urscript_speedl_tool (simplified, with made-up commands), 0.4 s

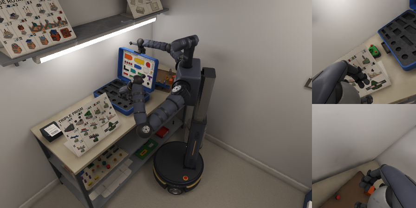R -150 975 1967, -5 99 -9, 9 10 99, 30, tips 14 25 125, 24 69 126, 7 69 125, -10 41 66, -21 39 60. L -185 865 1095, 0 100 0, 87 -1 -49, 21, tips 15 -29 125, 24 -65 125, 7 -65 125, -10 -41 66, -21 -39 60. Base. Camera 1192, 1 64 77, 100 -2 0

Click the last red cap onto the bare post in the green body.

right: speedl(in_tool([0.012, 0.038, 0.135, -0.04, 0.10, 0.24]), a=5)
right: rq_move(177)
right: set_thumb([0.000, 0.000, 0.000])
right: set_index([0.000, 0.000, 0.000])
right: set_middle([0.000, 0.000, 0.000])
right: set_ring([0.000, 0.000, 0.000])
right: set_little([0.000, 0.000, 0.000])
left: speedl(in_tool([0.000, 0.000, 0.000, 0.00, 0.00, 0.00]), a=5)
left: rq_move(198)
left: set_thumb([0.000, 0.000, 0.000])
left: set_index([0.000, 0.000, 0.000])
left: set_middle([0.000, 0.000, 0.000])
left: set_ring([0.000, 0.000, 0.000])
left: set_little([0.000, 0.000, 0.000])
set_base([0.000, 0.000, 0.000])
